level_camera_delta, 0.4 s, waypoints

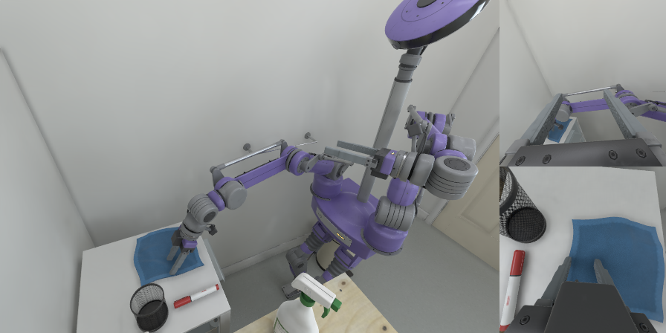R -204 709 451, -43 88 -20, -42 0 91, 44. L 248 283 532, -77 11 63, 64 16 75, 80. Camera 733, 4 56 83, 100 -7 0

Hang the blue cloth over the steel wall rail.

R501508500500500500500
